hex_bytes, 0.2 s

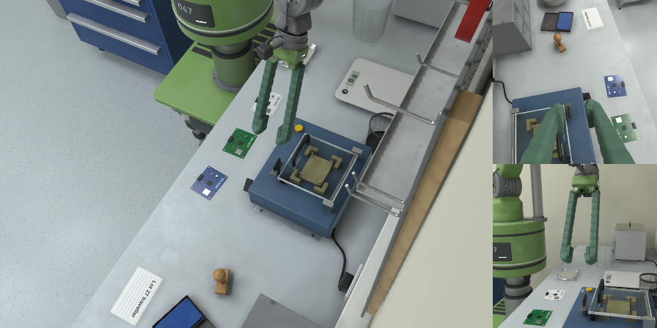R -40 948 651, -24 90 -37, -84 1 55, 40. Camera 1175, -9 86 51, 99 10 0

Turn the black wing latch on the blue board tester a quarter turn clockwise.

7F988D6E9800800800B6D
